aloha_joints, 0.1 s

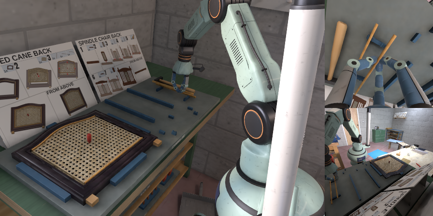R joints 42 34 86 8 53 -134, 395 -374 74, -1 0 -100, 5 100 0, 2, tips 0 -13 146, 6 4 146, -6 4 147. Torso joints 206. Base. Camera -36 680 586, 38 -79 -48, -87 -48 10
[0.736, 0.590, 1.500, 0.145, 0.933, -2.341, 0.02, 0.000, -0.013, 0.146, 0.006, 0.004, 0.146, -0.006, 0.004, 0.147, 0.206, 0.000, 0.000, 0.000]

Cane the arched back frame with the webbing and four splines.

[0.731, 0.583, 1.510, 0.145, 0.930, -2.336, 0.00, 0.000, -0.006, 0.143, -0.003, -0.002, 0.140, 0.003, -0.002, 0.141, 0.206, 0.000, 0.000, 0.000]
